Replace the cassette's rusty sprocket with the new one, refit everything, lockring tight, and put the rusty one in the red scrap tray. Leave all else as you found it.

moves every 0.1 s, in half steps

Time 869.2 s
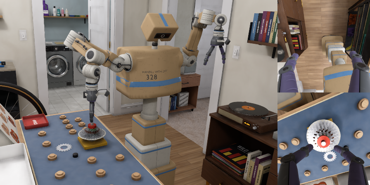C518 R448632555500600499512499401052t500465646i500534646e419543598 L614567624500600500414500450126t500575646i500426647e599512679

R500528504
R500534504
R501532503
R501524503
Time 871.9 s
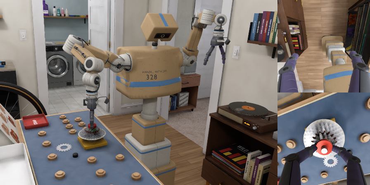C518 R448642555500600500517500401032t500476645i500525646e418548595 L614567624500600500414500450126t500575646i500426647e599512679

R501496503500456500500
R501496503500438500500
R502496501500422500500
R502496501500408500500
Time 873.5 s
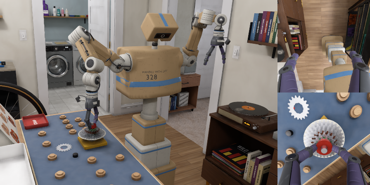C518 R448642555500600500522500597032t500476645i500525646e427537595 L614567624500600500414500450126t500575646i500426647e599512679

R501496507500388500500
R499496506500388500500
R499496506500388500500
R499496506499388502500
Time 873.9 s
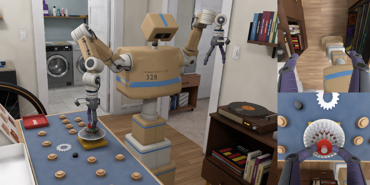C518 R448642555500600500445500583032t500476645i500525646e431534595 L614567624500600500414500450126t500575646i500426647e599512679

R499496506499390502500e505496498
R497496505500390500500
R497496505500390500500e501500498
R497496505500388500500e498502499
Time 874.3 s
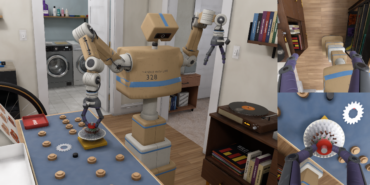C518 R448642555500600500402500519032t500476645i500525646e432533595 L614567624500600500414500450126t500575646i500426647e599512679

R498496504500390500500
R497496503500396500500
R498496504500412500500
R498496504500444500500
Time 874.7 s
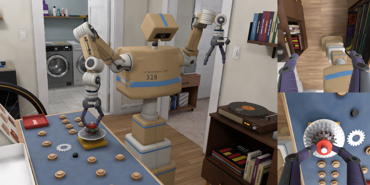C518 R448642555500600500413500450032t500476645i500525646e433532595 L614567624500600500414500450126t500575646i500426647e599512679

R498496504500472500500
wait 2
Rt500527488i500460480
Rt500510497i500485496
Rt500499500i500501500
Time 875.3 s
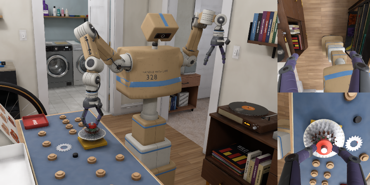C518 R448642555500600500420500440034t500475646i500526646e434531595 L614567624500600500414500450126t500575646i500426647e599512679

R499496502t500497500i500503500
Rt500496500i500505500
Rt500494500i500506500
Rt500494500i500504500
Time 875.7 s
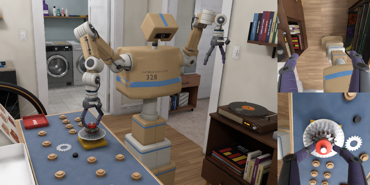C518 R448642555500600500420500440045t500469646i500531646e434531595 L614567624500600500414500450126t500575646i500426647e599512679

Rt500497500
R500496504500504500500
R500496504500522500500
R501496503500546500500
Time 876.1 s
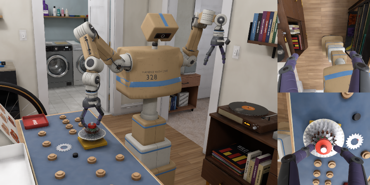C518 R448641555500600500414500449048t500467646i500532646e433532595 L614567624500600500414500450126t500575646i500426647e599512679

R501496503500574500500
R503496503500596500500
R503496503499606502500
R501498503499606502500
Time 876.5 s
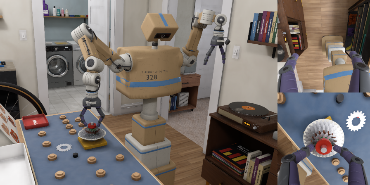C518 R448641555500600500401500513048t500467646i500532646e430534595 L614567624500600500414500450126t500575646i500426647e599512679

R501498503500608500500
R501496503500610500500
R501496503500608500500
R501496503500608500500
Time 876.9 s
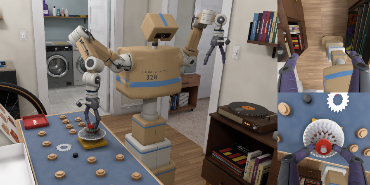C518 R448641555500600500439500579048t500467646i500532646e427537595 L614567624500600500414500450126t500575646i500426647e599512679

R501496503500610500500
R501498503500610500500
R503498503500606500500
R501496503499608502500
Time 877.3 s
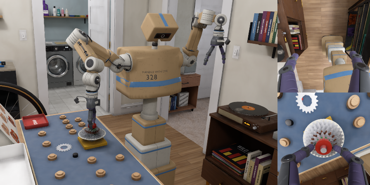C518 R448642555500600500513500599048t500467646i500532646e423541595 L614567624500600500414500450126t500575646i500426647e599512679

R501496503500608500500e495510496
R501496503500608500500
R501496503500610500500
R498498504500610500500
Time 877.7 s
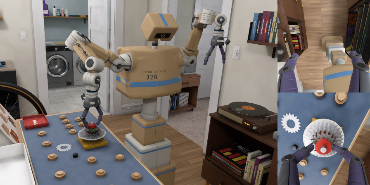C518 R448641555500600500572500569048t500467646i500532646e422543595 L614567624500600500414500450126t500575646i500426647e599512679

R498498504500610500500
R499496502500610500500
R501496503500608500500
R501496503500608500500
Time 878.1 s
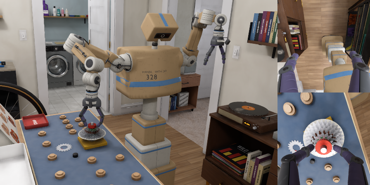C518 R448641555500600500599500488048t500467646i500532646e419547595 L614567624500600500414500450126t500575646i500426647e599512679

R500496504500608500500
R500496504500608500500
R500498504500610500500
R498498504500610500500
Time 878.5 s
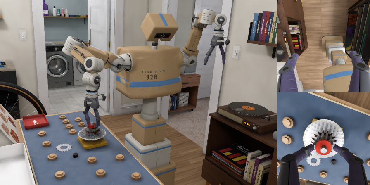C518 R448642555500600500562500422048t500467646i500532646e417550595 L614567624500600500414500450126t500575646i500426647e599512679

R498496504500608500500e504494500
R501496503500604500500
R502496505500592500500
R502496505498572499500
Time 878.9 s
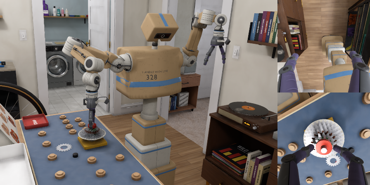C518 R448641555500600500498500400048t500467646i500532646e417551595 L614567624500600500414500450126t500575646i500426647e599512679

R500496504498542499500
R498498504500516500500
hold
R501496503
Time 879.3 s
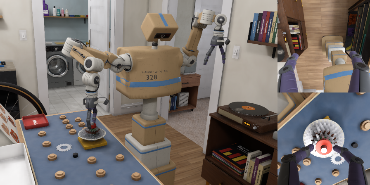C518 R448642555500600500485500401048t500467646i500532646e416552595 L614567624500600500414500450126t500575646i500426647e599512679

Rt500505500i500496500
hold
Ri500496500
Rt500504500i500496500
Rt500504500i500496500
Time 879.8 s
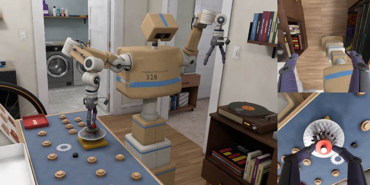C518 R448641555500600500486500401037t500473646i500527646e417552595 L614567624500600500414500450126t500575646i500426647e599512679

Rt500501500i500496500
Rt500502500i500497500
Rt500506498i500491498
Rt500511497i500485496
Ri500484495
R500496504500496500500t500512497i500484495
R500496504500474500500
R501496503499448502500
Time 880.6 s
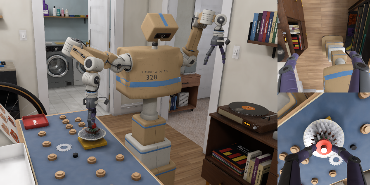C518 R448641555500600500498500400034t500475646i500526646e417552595 L614567624500600500414500450126t500575646i500426647e599512679

R501496503499422502500i500484495e512482497
R501496503500402500500
R501496503500394500500
R501496503500394500500
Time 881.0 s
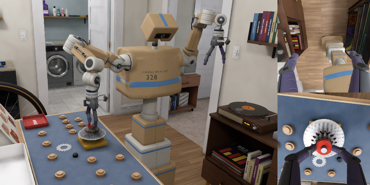C518 R448641555500600500562500422034t500475646i500526646e418548595 L614567624500600500414500450126t500575646i500426647e599512679

R501496503500392500500
R501496503500392500500
R503496503500392500500
R503496503500394500500e514480498
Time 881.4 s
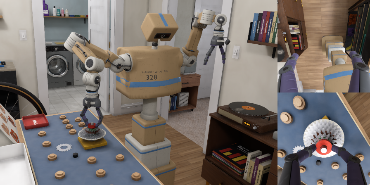C518 R448641555500600500599500486034t500474646i500525646e420545595 L614567624500600500414500450126t500575646i500426647e598512679

R503496503500390500500
R503496503500390500500
R503496503500392500500
R502496505500390500500
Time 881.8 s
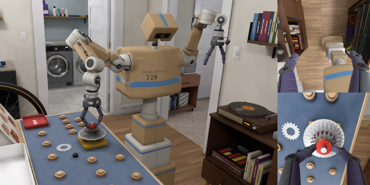C518 R448641555500600500581500559034t500474646i500525646e423542595 L614567624500600500414500450126t500575646i500426647e599512679

R502496505500392500500
R502496505500390500500
R502496505500392500500
R502496505500392500500e519482498
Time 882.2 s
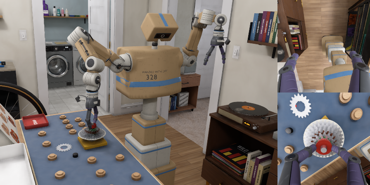C518 R448641555500600500516500599034t500474646i500525646e425539595 L614567624500600500414500450126t500575646i500426647e599512679

R502496505500394500500
R502496505500390500500
R500496504500390500500
R500496504500392500500
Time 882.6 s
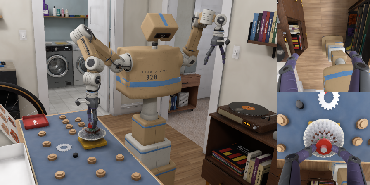C518 R448641555500600500443500582034t500474646i500525646e429535595 L614567624500600500414500450126t500575646i500426647e599512679

R500496504500392500500
R500496504500392500500
R500496504500392500500
R500496504500392500500e503500497
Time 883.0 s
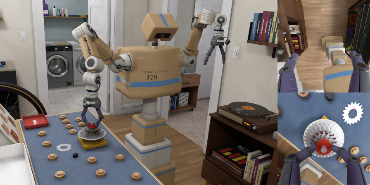C518 R448641555500600500402500518034t500475646i500525646e432533595 L614567624500600500414500450126t500575646i500426647e599512679

R500496504500392500500
R500496504500396500500e496506498
R500496504500408500500
R498496504500430500500
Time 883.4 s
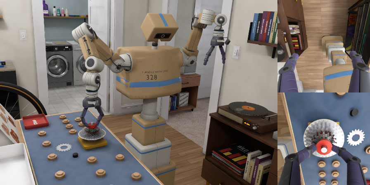C518 R448641555500600500413500451034t500475646i500526646e431533595 L614567624500600500414500450126t500575646i500426647e599512679

R500496504500460500500
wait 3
Rt500506498i500492498
Rt500501500i500500501
Rt500498500i500502500
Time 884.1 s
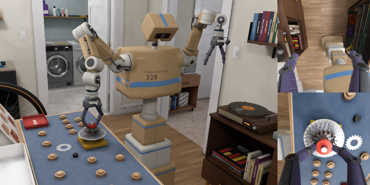C518 R448641555500600500419500442037t500474646i500527647e432532595 L614567624500600500414500450126t500575646i500426647e599512679

Rt500496500i500504500
R499498502t500493500i500505500
Ri500505500
Ri500502500
